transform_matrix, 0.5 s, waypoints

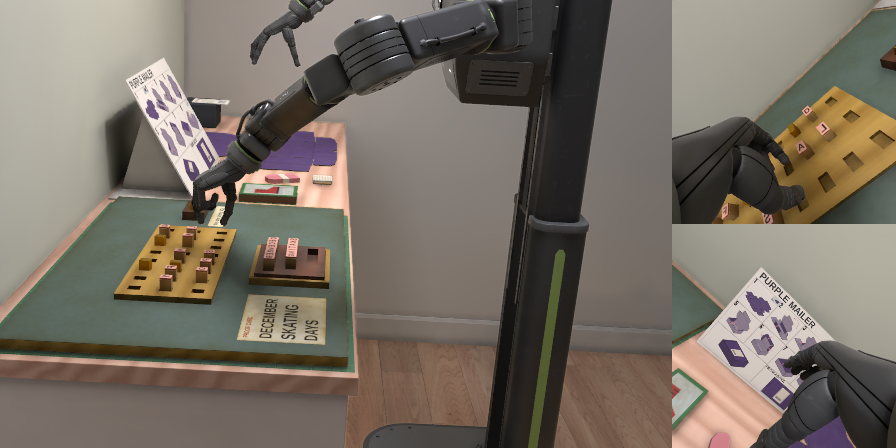R 475 -352 1100, 0 0 -100, 100 0 0, 81, tips 13 -10 103, 18 89 104, 3 90 105, -11 90 102, -24 88 86. L 544 213 887, 1 0 -100, -100 -1 -1, 15, tips 12 -20 104, 13 -59 105, 6 -36 62, -8 -34 54, -18 -33 49. Base. Camera 359 1654 1343, -2 -95 -30, -100 0 6
right matrix: 0.000 1.000 -0.002 0.475 1.000 0.000 0.000 -0.352 0.000 -0.002 -1.000 1.100; gripper: 0.081; thumb: 0.013 -0.010 0.103; index: 0.018 0.089 0.104; middle: 0.003 0.090 0.105; ring: -0.011 0.090 0.102; little: -0.024 0.088 0.086
left matrix: 0.009 -1.000 0.007 0.544 -1.000 -0.009 0.002 0.213 -0.002 -0.007 -1.000 0.887; gripper: 0.015; thumb: 0.012 -0.020 0.104; index: 0.013 -0.059 0.105; middle: 0.006 -0.036 0.062; ring: -0.008 -0.034 0.054; little: -0.018 -0.033 0.049
base: 0.000 0.000 0.000

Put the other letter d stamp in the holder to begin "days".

right matrix: 0.000 1.000 -0.002 0.476 1.000 0.000 0.002 -0.353 0.002 -0.002 -1.000 1.100
left matrix: -0.011 -1.000 0.005 0.638 -1.000 0.011 0.003 0.163 -0.003 -0.005 -1.000 0.878; thumb: 0.013 -0.020 0.104; middle: 0.006 -0.037 0.061; ring: -0.008 -0.034 0.055; little: -0.018 -0.033 0.050
